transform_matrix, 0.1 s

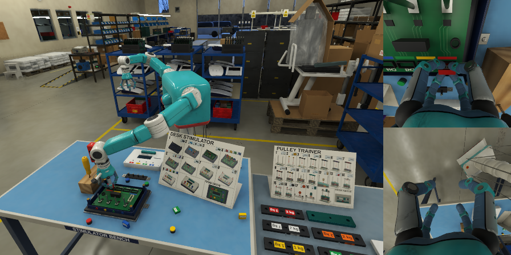R 362 -361 323, -2 0 -100, -13 99 0, 61, tips 0 -37 123, 37 0 123, 0 37 123, -37 0 123. L 541 443 54, -3 -2 -100, 97 25 -3, 13, tips 0 12 121, 14 0 122, 0 -14 122, -14 0 122. Base. Camera 383 1369 800, -26 -85 -45, -95 31 -2
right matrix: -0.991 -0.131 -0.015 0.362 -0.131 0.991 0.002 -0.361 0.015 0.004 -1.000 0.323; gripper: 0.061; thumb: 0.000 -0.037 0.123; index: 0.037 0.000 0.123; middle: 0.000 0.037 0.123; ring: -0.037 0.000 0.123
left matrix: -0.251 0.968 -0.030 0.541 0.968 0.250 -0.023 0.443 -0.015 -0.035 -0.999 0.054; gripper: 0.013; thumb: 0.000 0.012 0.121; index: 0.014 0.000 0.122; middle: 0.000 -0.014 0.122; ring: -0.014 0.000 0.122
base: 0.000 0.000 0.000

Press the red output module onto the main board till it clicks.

right index: 0.038 0.000 0.124; ring: -0.038 0.000 0.123
left matrix: -0.251 0.968 -0.027 0.542 0.968 0.250 -0.023 0.443 -0.016 -0.032 -0.999 0.054; gripper: 0.000; thumb: 0.000 0.013 0.121; index: 0.013 0.000 0.122; middle: 0.000 -0.013 0.122; ring: -0.013 0.000 0.122
